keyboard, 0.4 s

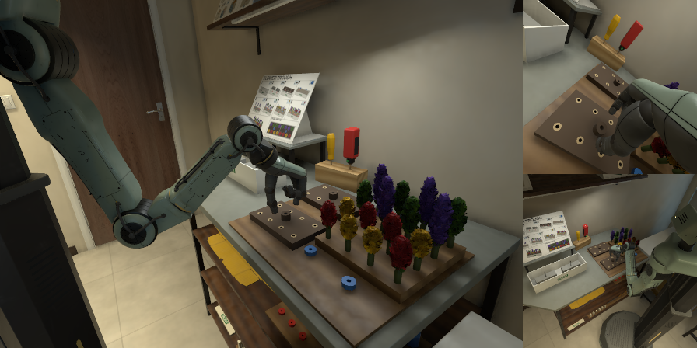R 43 366 712, 0 100 0, 84 1 55, 36, tips 20 18 149, 19 94 150, 8 52 90, -13 48 80. Base. Camera 446, -3 35 93, 100 8 0

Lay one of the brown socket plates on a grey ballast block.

> f24 x11 thumb 0 4 0 index 0 -6 0
